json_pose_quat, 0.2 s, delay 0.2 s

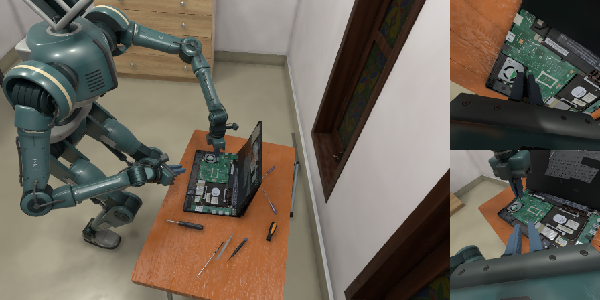R 398 -60 132, 51 72 -48, 82 -58 0, 14. L 505 116 70, 1 1 -100, 41 -91 0, 9. Base. Camera 685 -828 1069, -11 70 -71, 98 20 5
{"right": {"position": [0.398, -0.060, 0.132], "rotation": [0.237, -0.763, -0.394, -0.454], "gripper": 0.014}, "left": {"position": [0.505, 0.116, 0.070], "rotation": [0.002, -0.978, -0.211, -0.003], "gripper": 0.009}, "base": [0.000, 0.000, 0.000]}

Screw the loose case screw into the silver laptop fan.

{"right": {"position": [0.398, -0.060, 0.133]}, "left": {"position": [0.506, 0.115, 0.070], "rotation": [-0.001, -0.762, -0.648, -0.004], "gripper": 0.000}}
